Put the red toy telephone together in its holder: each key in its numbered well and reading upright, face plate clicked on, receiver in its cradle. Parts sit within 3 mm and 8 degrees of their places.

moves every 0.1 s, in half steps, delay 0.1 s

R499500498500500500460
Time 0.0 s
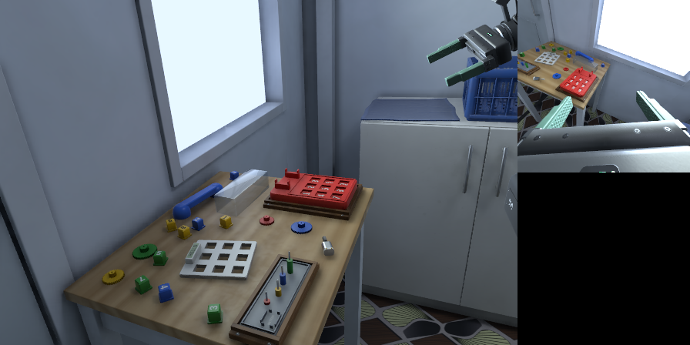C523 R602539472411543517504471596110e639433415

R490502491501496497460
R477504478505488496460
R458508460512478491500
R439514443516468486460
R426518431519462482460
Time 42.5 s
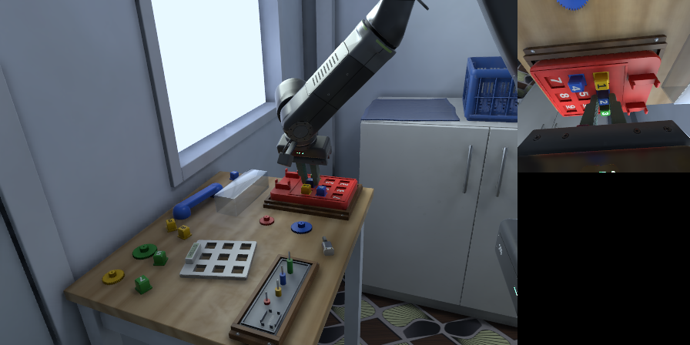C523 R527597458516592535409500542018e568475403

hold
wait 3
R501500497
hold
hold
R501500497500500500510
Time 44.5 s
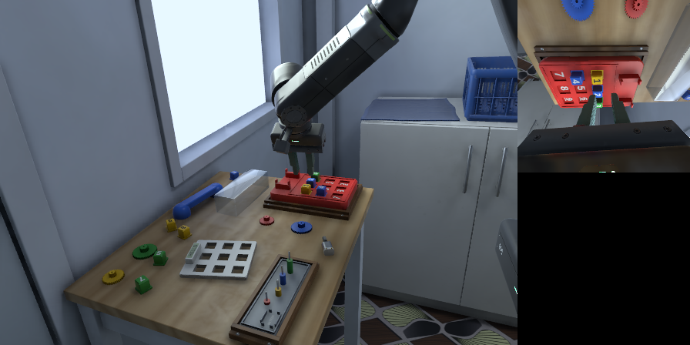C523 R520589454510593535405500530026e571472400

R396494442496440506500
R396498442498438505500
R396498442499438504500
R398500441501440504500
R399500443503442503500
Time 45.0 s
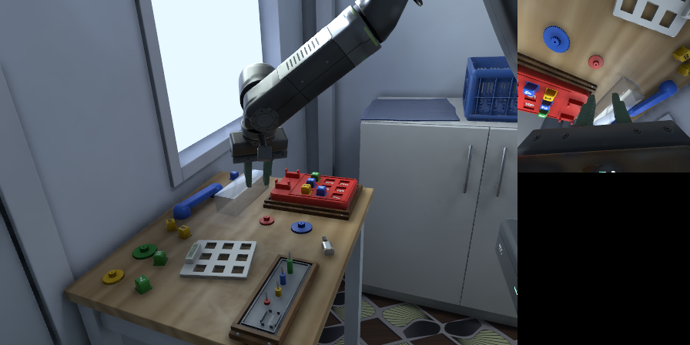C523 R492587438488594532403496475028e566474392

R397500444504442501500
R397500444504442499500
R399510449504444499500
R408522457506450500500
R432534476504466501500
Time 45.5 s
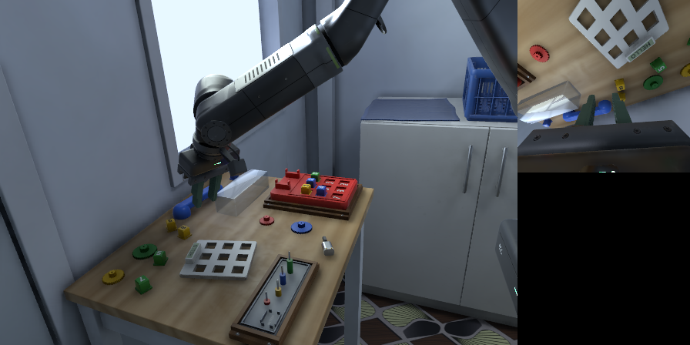C523 R465589423473593525429499430028e555483386

R459536492503480501500
R484522502
hold
R503496501500500500500
R503498501
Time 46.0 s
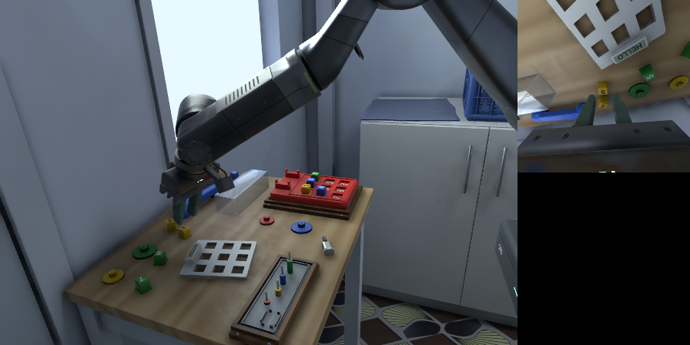C523 R456595421470592524439500421028e548490385

hold
hold
hold
R503496501
hold
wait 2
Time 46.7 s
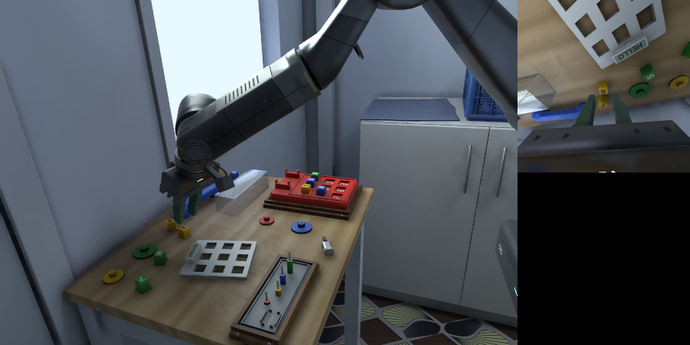C523 R456595421470592524439500421028e548490385

R496520506
R490540512
R488548513
R489538510
R496520506
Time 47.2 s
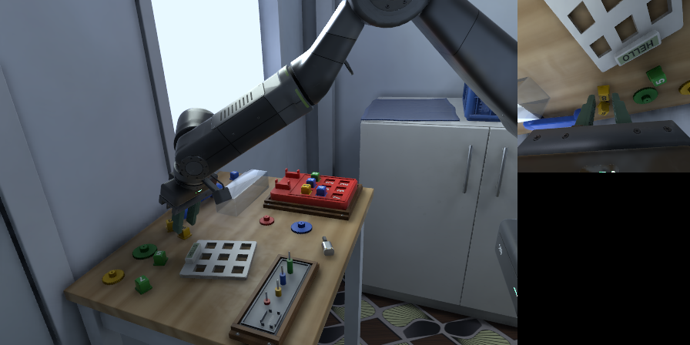C523 R454603424470593524439500421028e545495387

R499504503
R502498499
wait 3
R502498499500498500486
hold
hold
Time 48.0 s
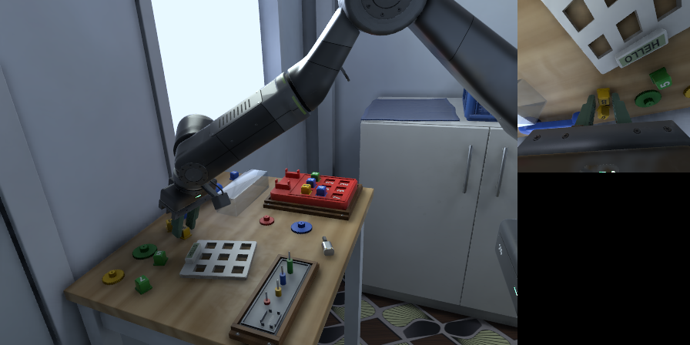C523 R454605424470592523439500421028e543497387

hold
hold
hold
R503498501500502500494
hold
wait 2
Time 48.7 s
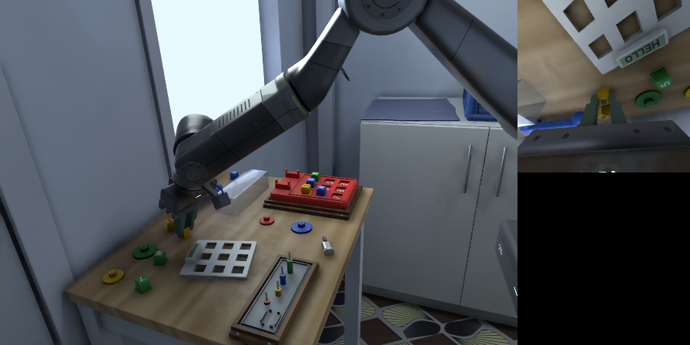C523 R454605424470593524439500421018e543497387

R502470499
R504440501500498500500
R524416506500496500500
R550416514499496498500
R578434521501494496500
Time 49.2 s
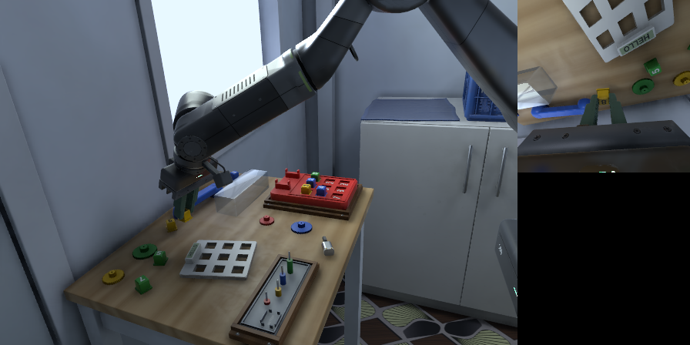C523 R457592425470592523440501420018e548491387

R599462528502492495500
R609484531502492495500
R612494532501494496500
R612500532501494496500
R612500532501492496500
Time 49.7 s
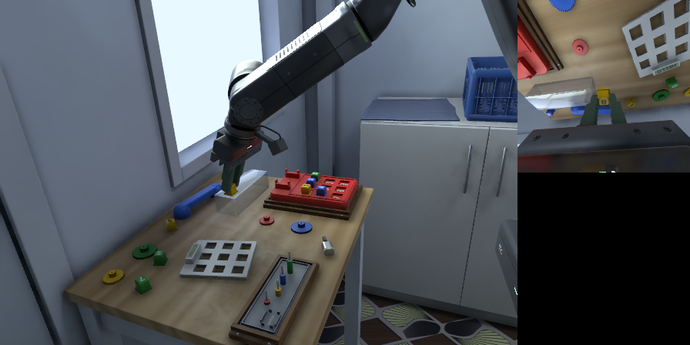C523 R483585433472593522446503416018e565475390

R611498530501492496500
R611498530502494493500
R613500529502494493500
R613500529501492496500
R611498530501492496500
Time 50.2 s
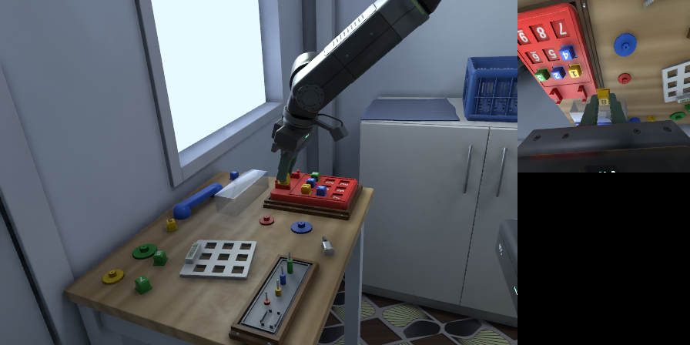C523 R513585441474594521452507413018e581465394

R611500530502492495500
R608506529502494495500
R599512528501496496500
R569522520
R538530510499498498500
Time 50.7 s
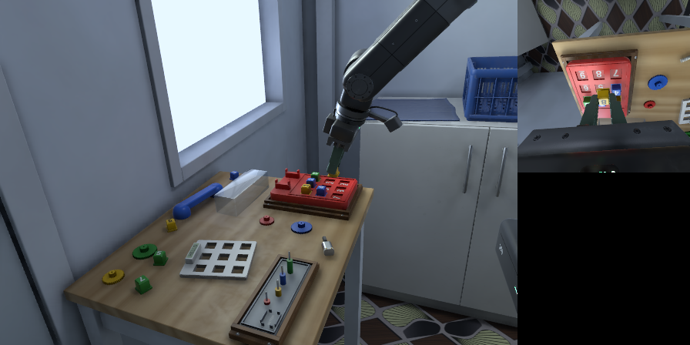C523 R540587450476595520457509410018e594459397

R513522502
hold
hold
hold
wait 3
R499500498
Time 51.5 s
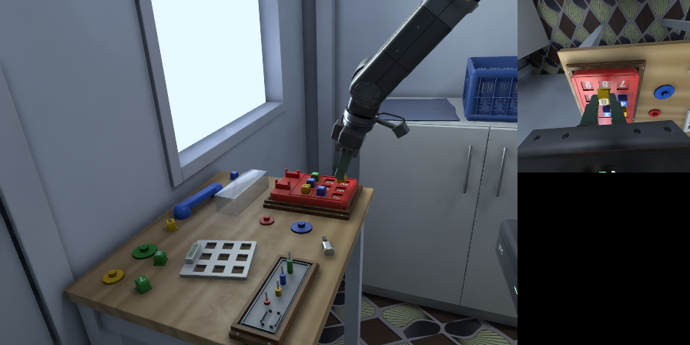C523 R543591450477595520458509410018e593460399

hold
hold
hold
R502514499
R504528501
R502528499502500499500
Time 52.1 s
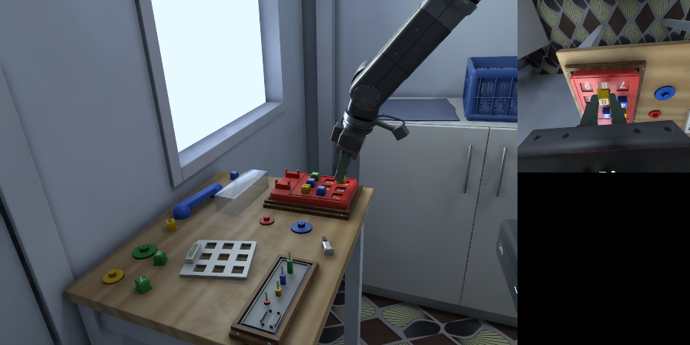C523 R543593450477595520458509410018e592460400

R499516498
R497508497501500502500
R497504497498500505500
R501506497495500515500
R504506501493500522500
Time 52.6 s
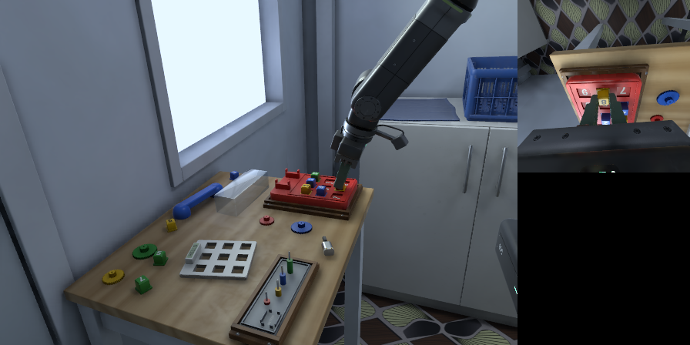C523 R542597450474595520458507410018e589463402

R504504501495500515500
R502500499498500505500
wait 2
R500500500500500500510
R500500500500500500507
hold
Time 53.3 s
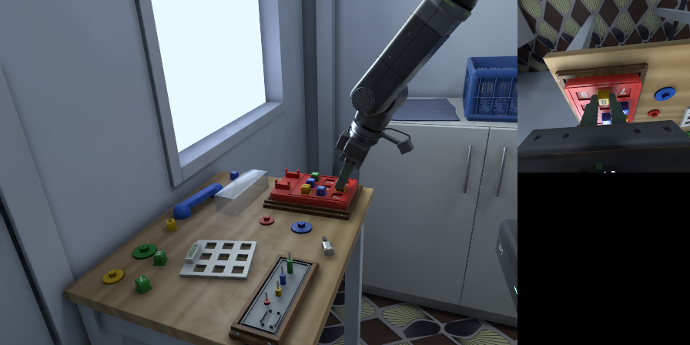C523 R542597450466592517458501409018e590462404

hold
hold
hold
hold
hold
R499472498
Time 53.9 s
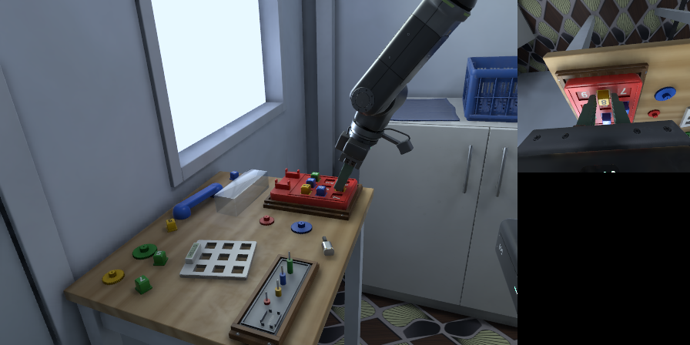C523 R542597450466593517458501409025e590462404

R491450493500498500503
R462448478500496500500
R431464461499494498500
R410480452499492498500
R405492449499492498500
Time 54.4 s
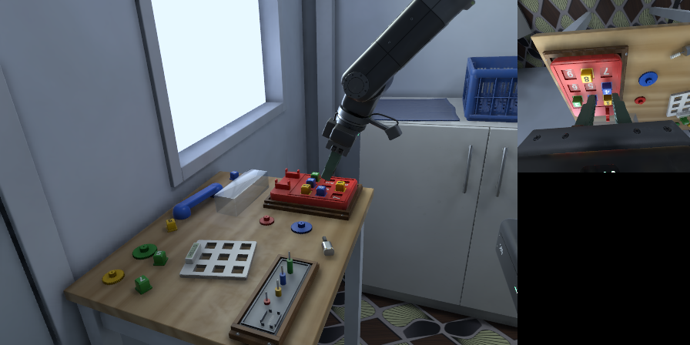C523 R532588445466593515461501408028e594460398

R404498447499492498500
R404498447500490500500
R405498449500490500500
R405498449497490499500
R405500449497490499500
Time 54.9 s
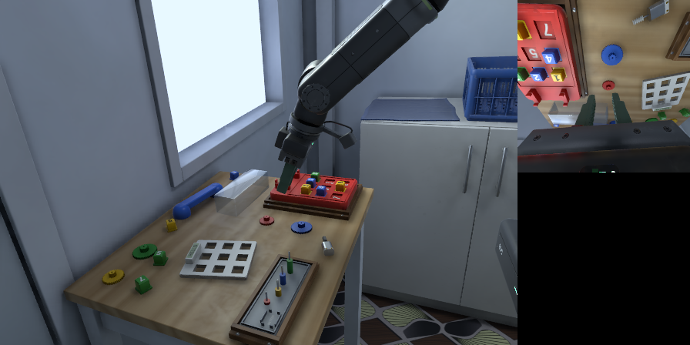C523 R506587431467594512468501405028e582464392

R407498449500490500500
R407498449500490500500
R407498449498490501500
R405500449497492499500
R405498449499492498500
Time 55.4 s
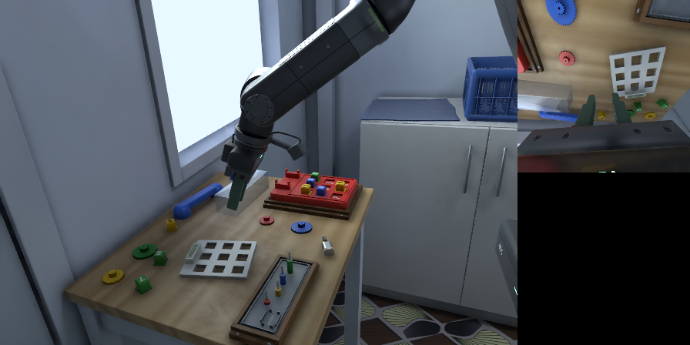C523 R481587417467594508477501403028e568472387

R405500449500490500500
R408502451498490501500
R412512455498490501500
R418524462500492500500
R441532477500496500500
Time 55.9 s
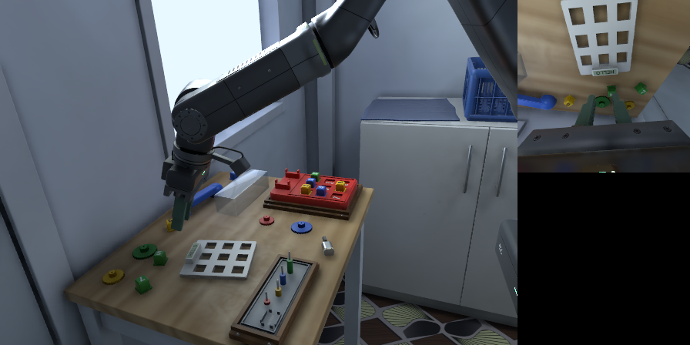C523 R456589403468595505485500401028e553484382

R464530490
R487516498
R498504501
R503498501500498500500
hold
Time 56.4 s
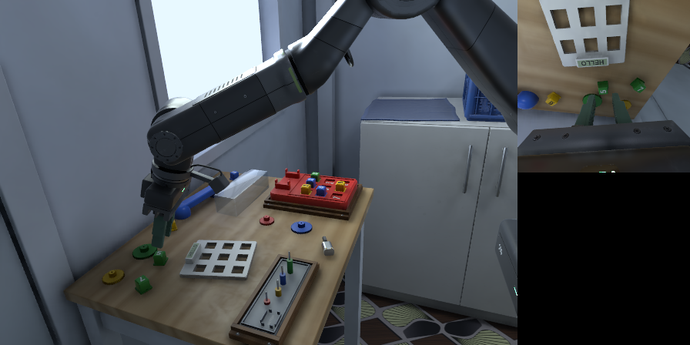C523 R449595401468595505486500401028e546493380

hold
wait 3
R505496502
hold
R503498501
hold
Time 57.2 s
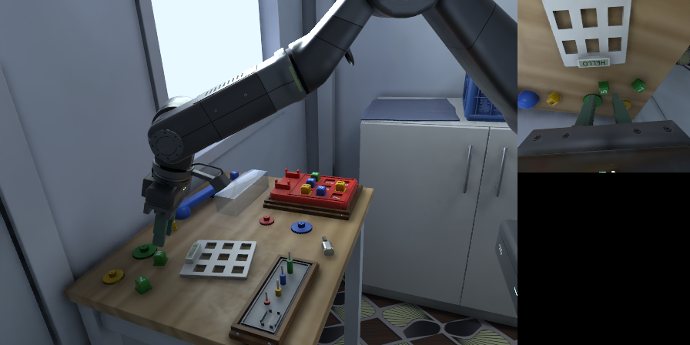C523 R449594401468595505487500401028e546493380

hold
R494520502
R488540502
R486548503
R488538502
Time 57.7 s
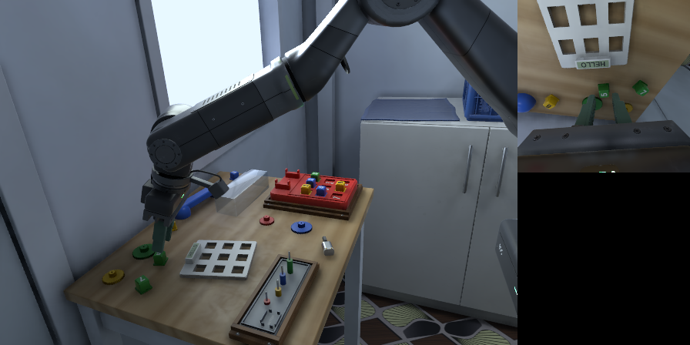C523 R448599401469595504487500401028e544496380

R494522502
hold
hold
hold
R502498499498500501486
hold
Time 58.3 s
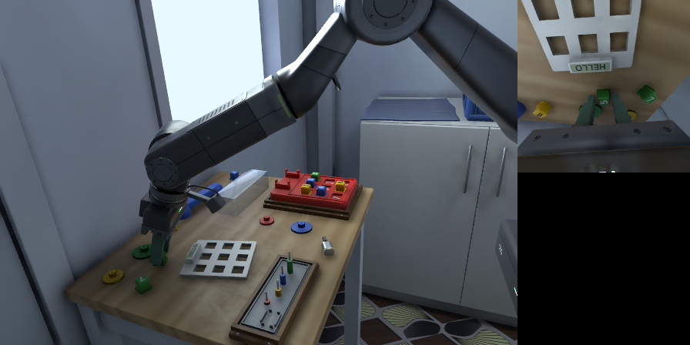C523 R446605402468595505487500401028e541500381

hold
hold
hold
R501498502501500502494
hold
hold
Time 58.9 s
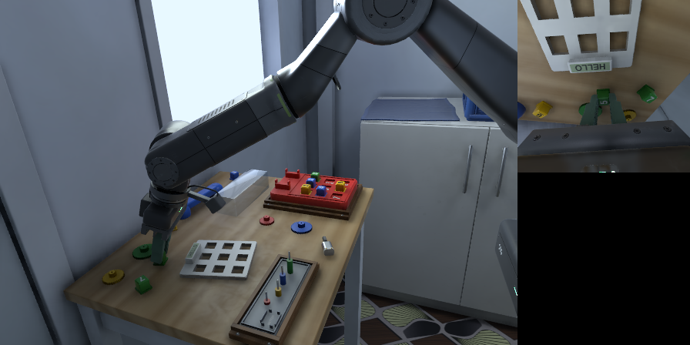C523 R446605402468595504487500401018e541500381

R502470499
R507438502502498499500
R524414513504486499500
R546414526503474497500
R570436541503468497500
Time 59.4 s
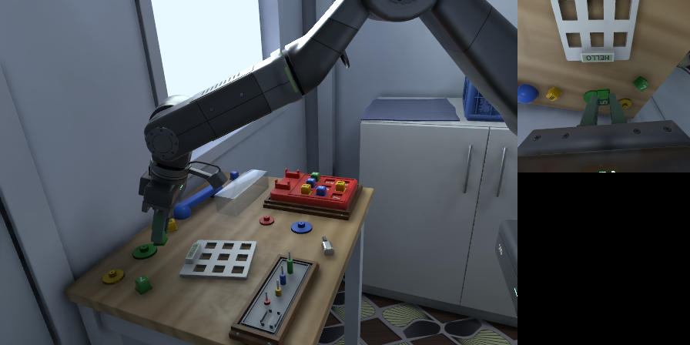C523 R449592403468595504494502400018e546494381

R588464549505464496500
R598486554505462496500
R601494555505460496500
R599498556505460496500
R599500556505460496500
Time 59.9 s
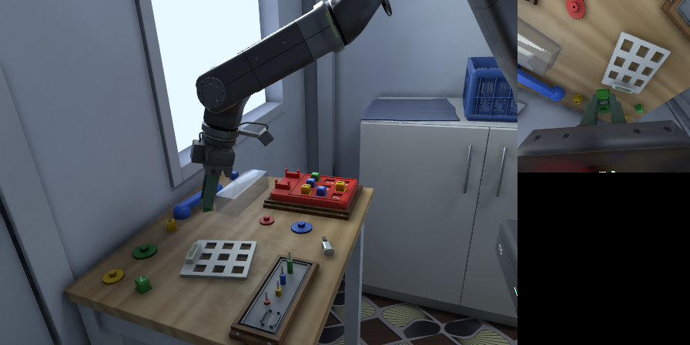C523 R472585417470595497528506404018e560478389

R599500556505462496500
R599498556504462499500
R596498554504460499500
R596498554503460497500
R596500553503460497500
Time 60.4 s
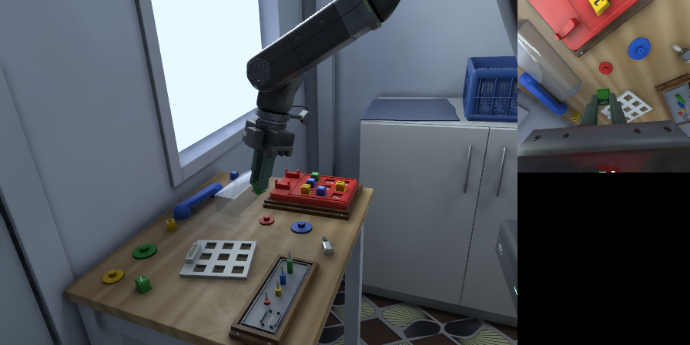C523 R498585432474596490560508421018e573470398

R596498554504460499500
R598500554502460499500
R598500552502460499500
R596506553501464497500
R590512548501468497500
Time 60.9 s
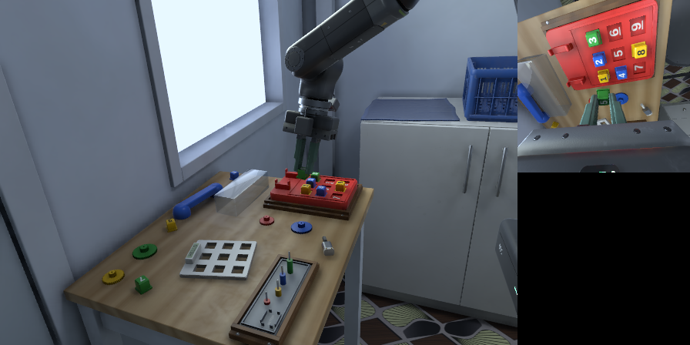C523 R523585447480597484585509447018e584466407

R564524534500478500500
R534530517500490500500
R513522506
hold
hold
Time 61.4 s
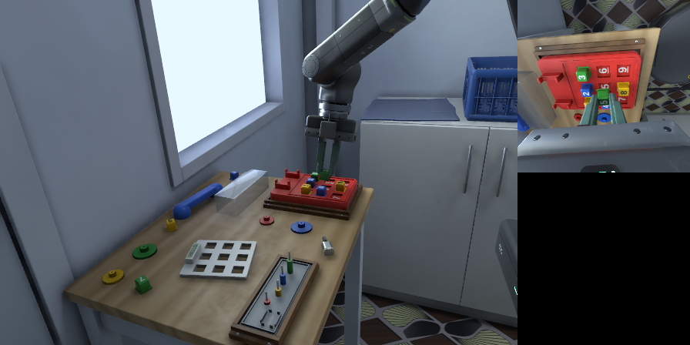C523 R535591454483597481591508459018e586468414

hold
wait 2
R499498496
hold
hold
R501500497
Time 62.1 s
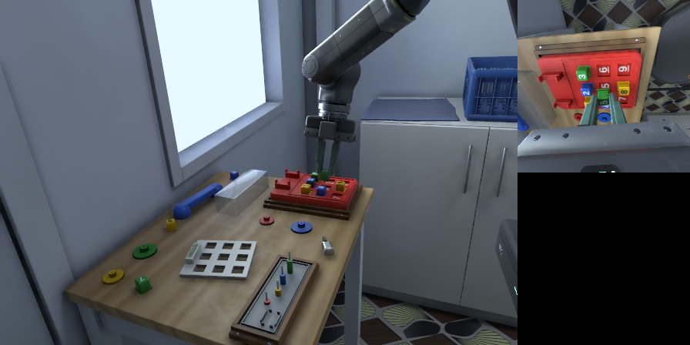C523 R534591454483597481591508459018e586468414

hold
R501502497
R502512499
R502524499
R501524497
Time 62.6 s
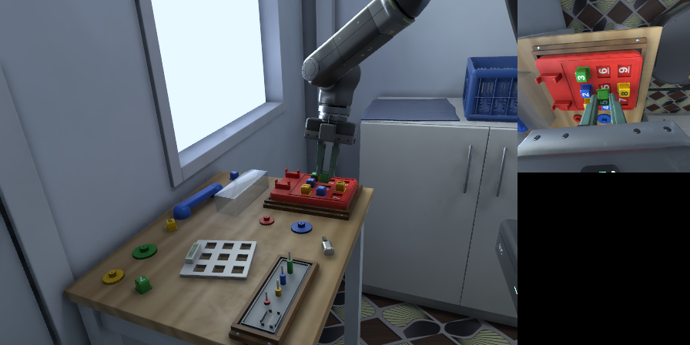C523 R534593454482597481591508459018e585468414

R503518497
R502508495500500500500
R504504494496500499500
R502504495485500495500
R500506500478500493500
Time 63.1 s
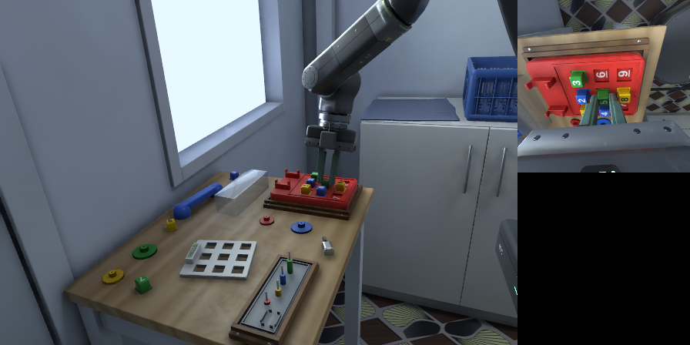C523 R535597453483596479591507458018e583470416

R500504500485500495500
R500500500
R501500497500500500500
hold
hold
R500500500500500500510
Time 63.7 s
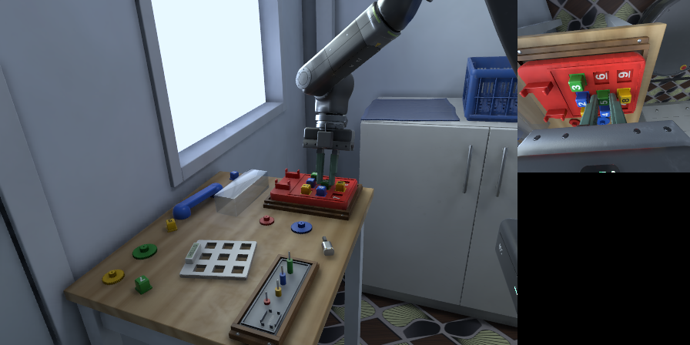C523 R535597453486594470591500458018e581473420

R500500500500500500507
hold
hold
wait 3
R501498497
hold
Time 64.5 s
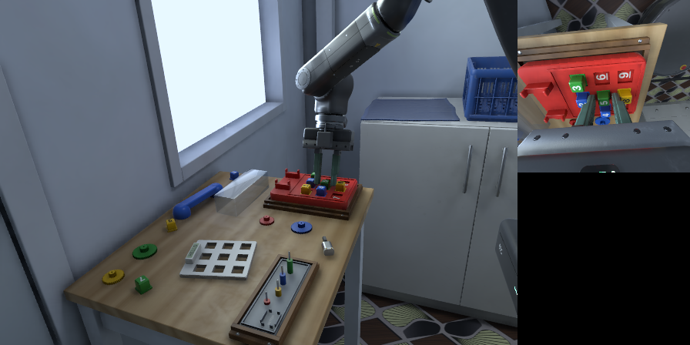C523 R534598453486594470591500458028e580474420

hold
hold
R499472496
R490448491500502500503
R461446469500506500500
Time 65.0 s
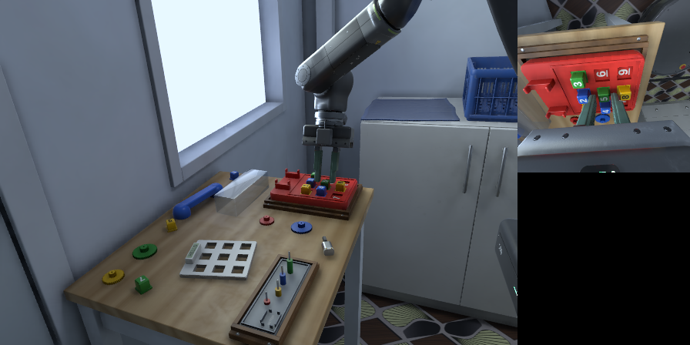C523 R534594453486594470591500458025e581473419

R432462446500508500500
R413480431501510502500
R409492431499510503500
R409498431499512503500
R410498433499512503500
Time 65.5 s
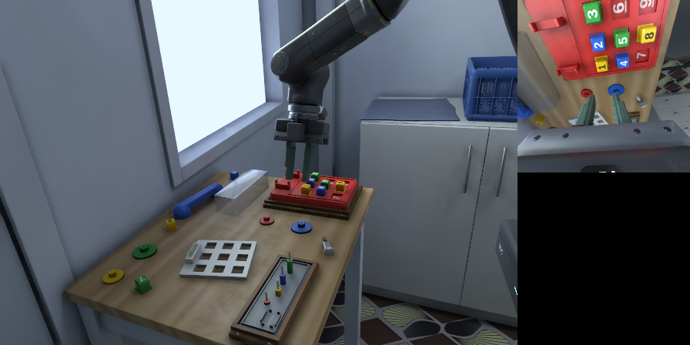C523 R514587438483594471587500451028e578470409

R411498430499512503500
R410500433499512503500
R410500433499512503500
R412498432497510503500
R412498432497510503500
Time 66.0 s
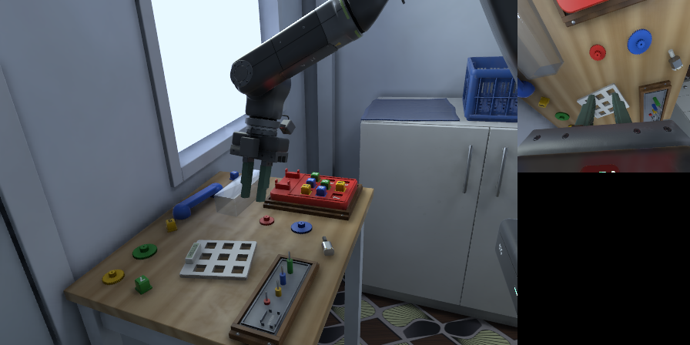C523 R490587420479594472581501441028e568475400

R412498432498512501500
R410498433498512501500
R410498433497512503500
R412500432497510503500
R412502432499510503500
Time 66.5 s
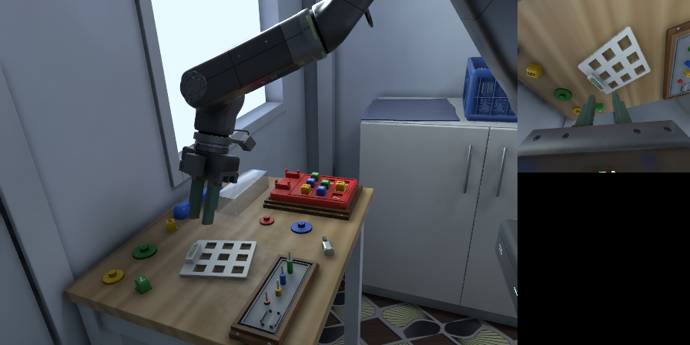C523 R466587401475593473574500433028e556482391

R415514435499510503500
R423524441497510503500
R444532457
R469532473
R488520490500502500500
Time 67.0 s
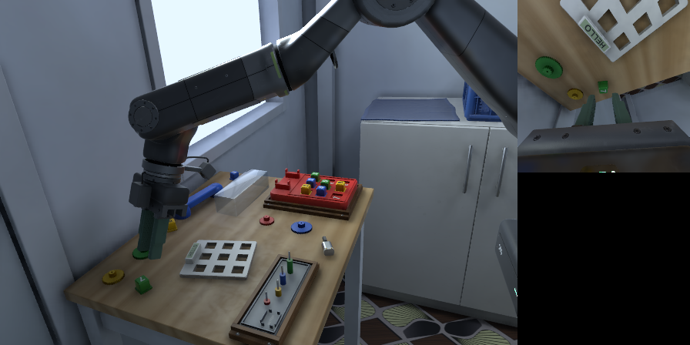C523 R447593386473592473570500428028e544495383

hold
hold
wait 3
R503498503
hold
hold
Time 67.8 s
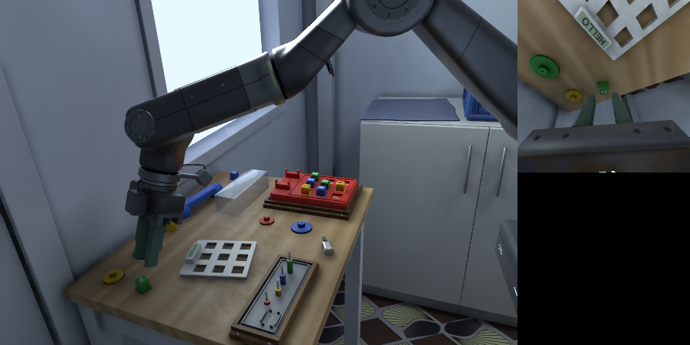C523 R446595385472592473569500428028e543498382

hold
R496518495
R490540489501498502500
R488546485
R490536489
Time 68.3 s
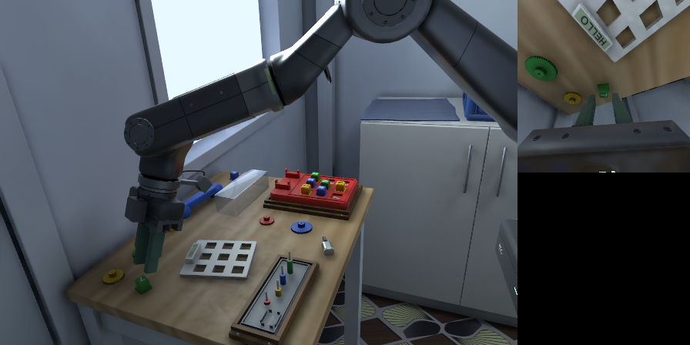C523 R445599384472592473569500428028e541500381

R495520493
hold
hold
hold
R503498501500500500486
hold
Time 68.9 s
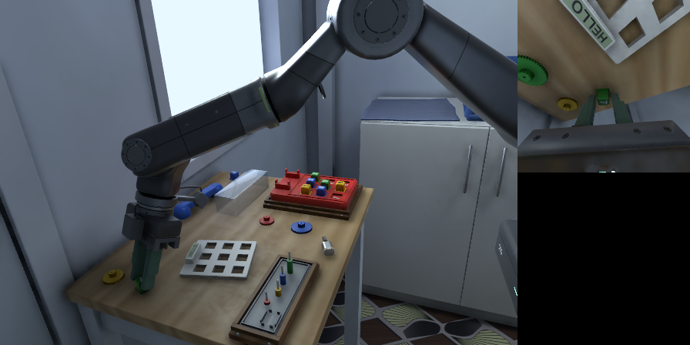C523 R443605382472592473570500428028e539504380

hold
hold
hold
hold
R501470502498502501494
R505442502497506499500
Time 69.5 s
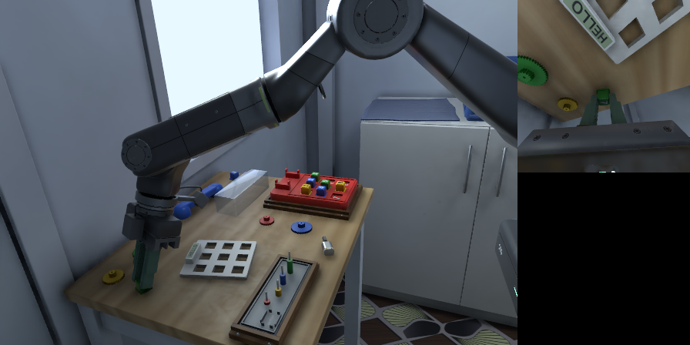C523 R443604382472592473570500428018e539504380

R522418513499524496500
R540414524500544494500
R560432538498558494500
R577462547497566492500
R585484552495570491500
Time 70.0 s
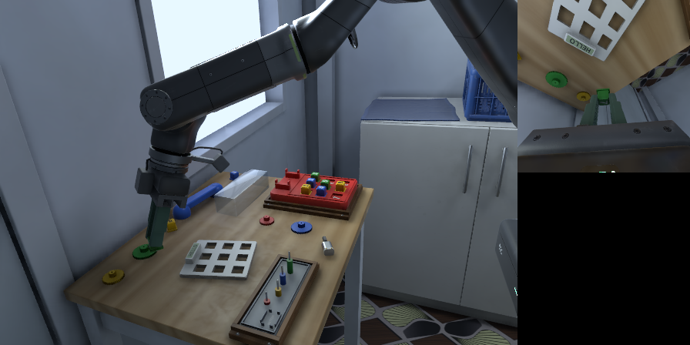C523 R452586389468593482541497409018e549489380

R587494552493570492500
R589498551494570494500
R589498551494570494500
R587498552494570494500
R587500552494570494500
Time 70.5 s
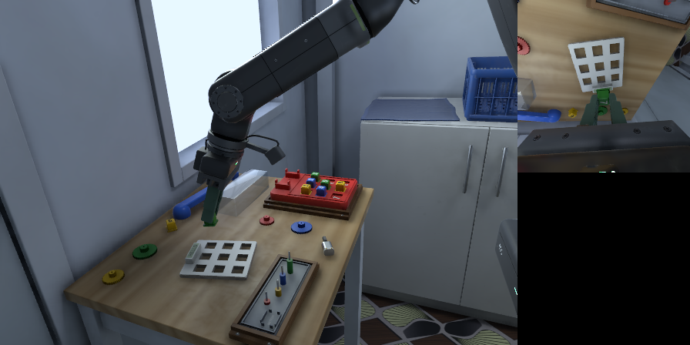C523 R475585403467594498477490403018e564474382

R587500552494570494500
R587498552496570495500
R587498552496570495500
R586498550496570495500
R584500550497570497500
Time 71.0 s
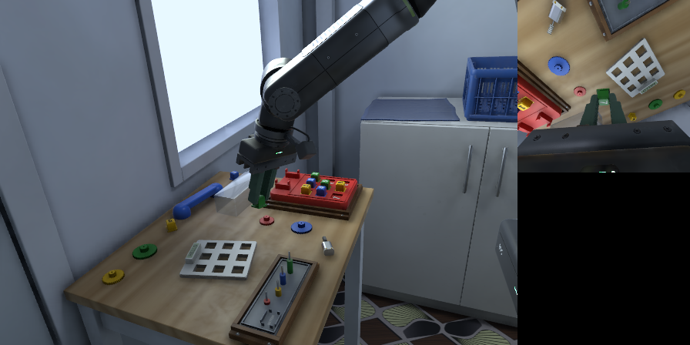C523 R498585417475596512423488437018e575467385

R584500548499570496500
R584500550501570496500
R584498550503570497500
R585498548505572496500
R585500548507570495500
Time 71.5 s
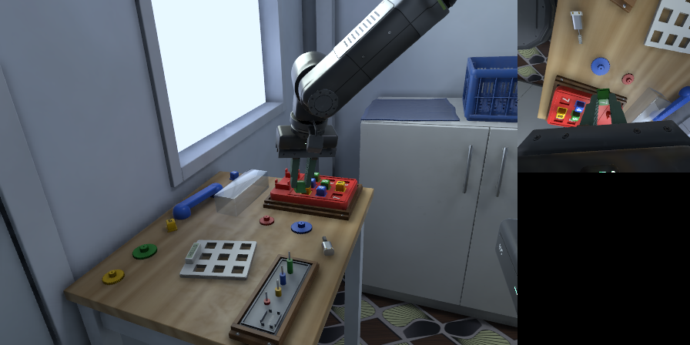C523 R520585431490597524401490496018e583463388

R586506550509564495500
R584512548509556497500
R559522534506536498500
R531530516504516499500
R512522504502506499500
